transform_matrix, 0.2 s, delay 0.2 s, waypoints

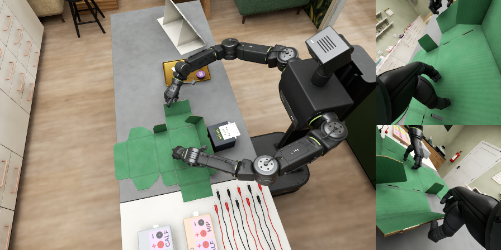R 654 -227 69, 18 17 -97, 68 69 25, 28, tips 12 11 90, 13 68 91, 5 37 62, -8 34 55, -18 33 50. L 661 62 15, 1 0 -100, -58 81 -1, 49, tips 12 -9 104, 20 -71 105, 5 -70 105, -8 -34 55, -17 -33 50. Base. Camera 679 548 1156, -6 -50 -86, -98 20 -4
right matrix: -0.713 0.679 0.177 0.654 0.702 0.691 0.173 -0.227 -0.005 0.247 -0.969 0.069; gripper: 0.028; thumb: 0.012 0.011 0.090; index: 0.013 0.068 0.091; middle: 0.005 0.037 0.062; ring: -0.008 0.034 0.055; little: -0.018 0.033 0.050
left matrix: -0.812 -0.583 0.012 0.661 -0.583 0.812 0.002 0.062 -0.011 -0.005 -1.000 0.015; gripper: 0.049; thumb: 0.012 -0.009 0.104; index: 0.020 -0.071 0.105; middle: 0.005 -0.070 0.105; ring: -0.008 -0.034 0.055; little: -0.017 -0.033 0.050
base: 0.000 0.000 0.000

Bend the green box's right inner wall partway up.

right matrix: -0.710 0.682 0.176 0.655 0.704 0.688 0.177 -0.196 0.000 0.249 -0.968 0.074; thumb: 0.018 0.011 0.090; index: 0.013 0.068 0.092; middle: 0.005 0.037 0.063; ring: -0.009 0.033 0.055; little: -0.018 0.032 0.050
left matrix: -0.816 -0.579 0.002 0.661 -0.579 0.816 0.004 0.063 -0.004 0.002 -1.000 -0.002; gripper: 0.034; thumb: 0.011 -0.021 0.104; index: 0.020 -0.066 0.105; middle: 0.005 -0.069 0.107; ring: -0.008 -0.034 0.054
base: 0.001 0.001 0.000
